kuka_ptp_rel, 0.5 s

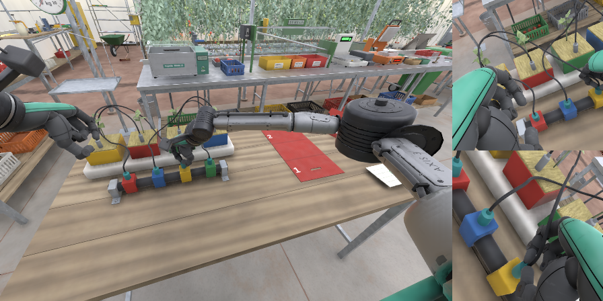R joints 92 32 -98 92 64 -50 42, 563 -11 945, 0 3 -100, 87 49 1, 0, tips 18 38 105, 21 56 107, 7 44 65, -10 41 58, -21 40 53. L joints 107 70 -89 122 79 -63 64, 482 163 1112, 1 -34 -94, -100 -1 -1, 18, tips 17 -24 107, 17 -69 108, 6 -44 74, -10 -40 66, -21 -39 59. Torso joints 286. Base. Head -16 35. Camera 120 -25 1351, 74 -23 -64, -28 -96 2

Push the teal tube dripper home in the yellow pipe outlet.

R: PTP_REL {A1 -0.54, A2 0.14, A3 -0.18, A4 0.03, A5 -0.60, A6 0.42, A7 0.20}
R: GRIP(0.5)
R: SET_thumb({thumb_x -0.9, thumb_y -4.9, thumb_z 2.4})
R: SET_index({index_x -0.9, index_y 3.8, index_z 2.3})
R: SET_middle({middle_x 0.0, middle_y 1.0, middle_z -0.9})
R: SET_ring({ring_x -0.6, ring_y 2.4, ring_z -2.0})
R: SET_little({little_x -0.8, little_y 2.1, little_z -2.3})
L: PTP_REL {A1 -0.01, A2 -0.09, A3 -0.01, A4 -0.08, A5 -0.01, A6 0.00, A7 0.00}
